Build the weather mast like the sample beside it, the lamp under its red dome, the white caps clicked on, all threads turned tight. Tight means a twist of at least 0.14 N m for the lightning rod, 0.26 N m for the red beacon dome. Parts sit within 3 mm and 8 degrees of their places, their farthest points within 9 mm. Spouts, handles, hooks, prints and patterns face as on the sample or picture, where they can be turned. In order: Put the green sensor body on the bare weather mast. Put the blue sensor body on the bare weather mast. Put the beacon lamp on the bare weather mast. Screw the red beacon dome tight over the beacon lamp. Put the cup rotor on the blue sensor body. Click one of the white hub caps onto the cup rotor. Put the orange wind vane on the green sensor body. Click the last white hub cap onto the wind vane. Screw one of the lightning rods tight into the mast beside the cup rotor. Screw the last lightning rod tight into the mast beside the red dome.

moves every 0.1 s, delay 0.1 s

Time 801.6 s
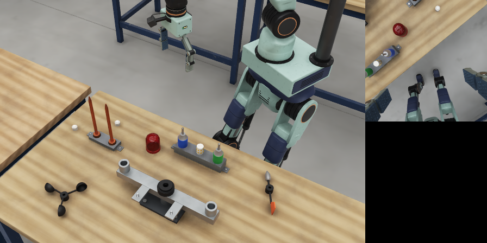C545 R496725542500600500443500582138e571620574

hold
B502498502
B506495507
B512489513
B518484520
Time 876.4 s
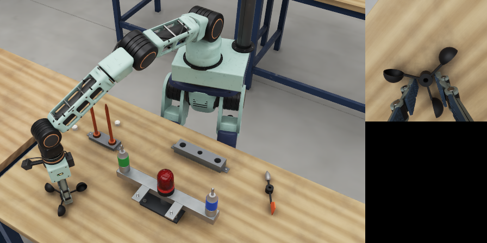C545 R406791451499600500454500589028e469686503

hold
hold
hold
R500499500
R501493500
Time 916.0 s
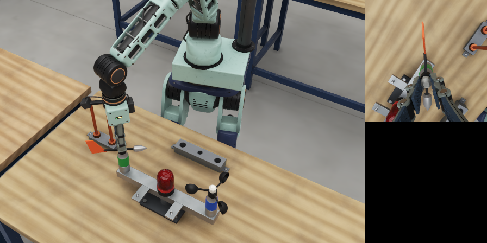C545 R453747466499600500470500596019e510636520

R500499500
R500498500
hold
hold
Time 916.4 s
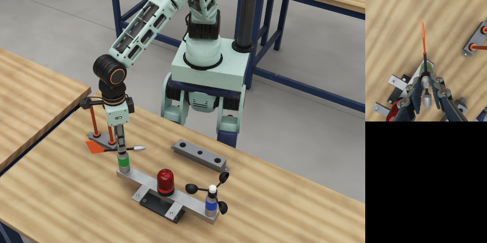C545 R453747466499600500471499596019e511636520

hold
R500500500500500500519
hold
hold
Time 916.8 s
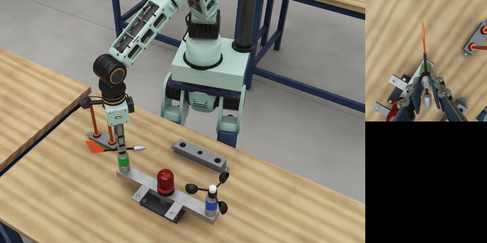C545 R453746466499600500471499596027e511636520

hold
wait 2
R500499500
R500493500500498500500
R500485501500494500500
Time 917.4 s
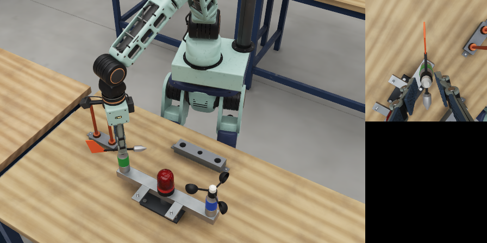C545 R453746466499600500470499595039e511635521

R499475504500485500500
R497468509500476500500
R492469520500470500500
R487475532500468500500
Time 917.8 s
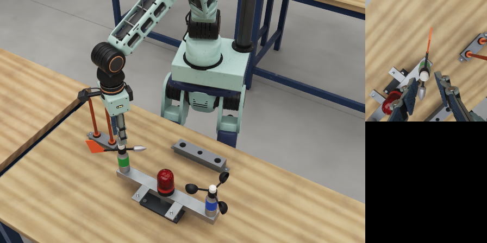C545 R452734469499600500445499584039e510630529

R484481539500467500500
R485486541500466500500
R484491542501466500500
R483495542501466500500
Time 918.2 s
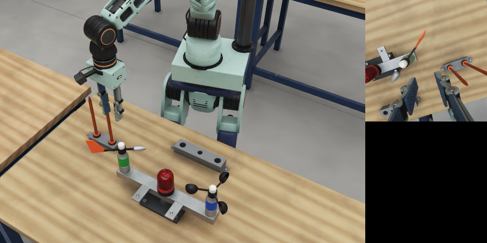C545 R445726486499600499412499547039e508624543

R483501542501466500500
R484507541501466500500
R487515534501469500500
R491521523501474500500
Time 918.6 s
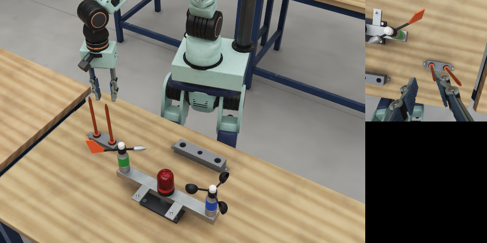C545 R438728504499600499400499498039e506622550

R495520511501484500500
R498516504500493500500
R500509501
hold
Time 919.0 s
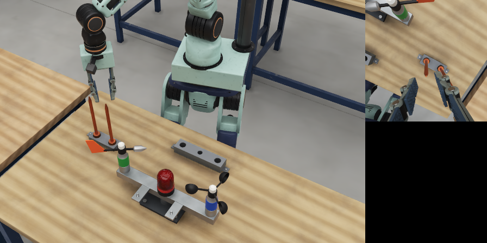C545 R436736509500600500403500477039e503623549

hold
hold
R500505500500500500485
R500513500
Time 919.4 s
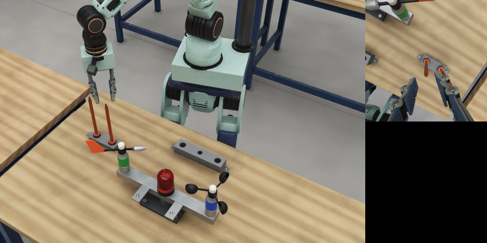C545 R436736509500600500403499477039e503623549

R500525499
R500533499
R500537499
R500535500
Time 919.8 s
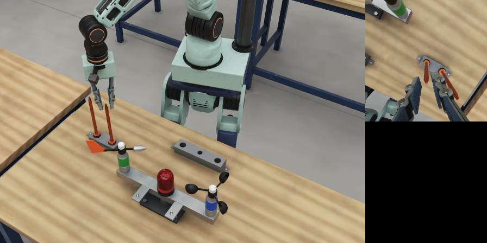C545 R437748509500600500403500477024e499626543

R500527500
R500516500
R500507501
hold
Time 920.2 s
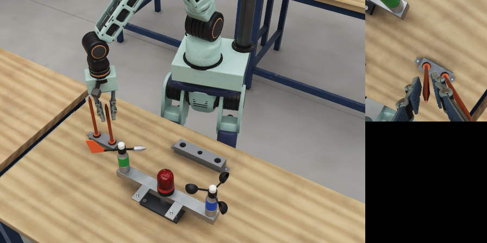C545 R436758509500600500403500477024e495629539

hold
hold
R500500500500500500476
Re503501496
hold
